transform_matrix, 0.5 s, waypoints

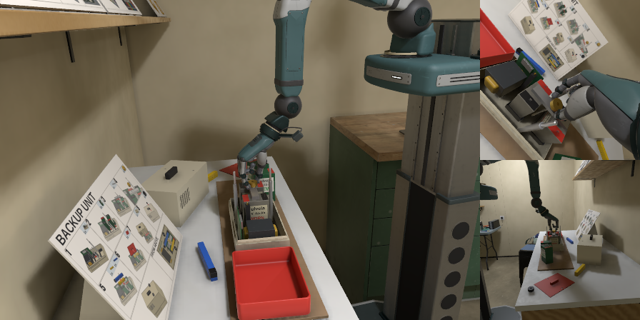R 533 25 145, 0 -2 -100, 100 6 0, 8, tips 2 32 125, 28 65 125, 7 44 71. Camera 785 1007 587, -20 -92 -35, -97 23 -5
matrix: -0.056 0.998 0.000 0.533 0.998 0.056 -0.025 0.025 -0.025 -0.001 -1.000 0.145; gripper: 0.008; thumb: 0.002 0.032 0.125; index: 0.028 0.065 0.125; middle: 0.007 0.044 0.071

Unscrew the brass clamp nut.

gripper: 0.000; thumb: 0.017 0.042 0.121; index: 0.017 0.054 0.122; middle: 0.007 0.044 0.070
